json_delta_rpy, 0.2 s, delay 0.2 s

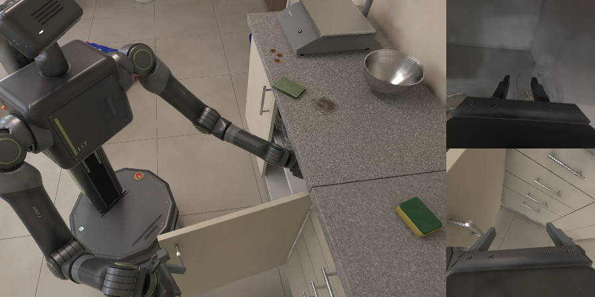R 626 -152 285, 47 52 -71, 88 -32 35, 110. L 725 490 167, 77 50 -41, 57 -82 8, 45. Camera 836 -287 1175, -37 50 -79, 80 60 0

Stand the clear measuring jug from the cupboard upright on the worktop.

{"left": {"position": {"x": 5.8, "y": 5.2, "z": -11.3}, "rotation": {"roll": -2.6, "pitch": 3.4, "yaw": -0.4}}}
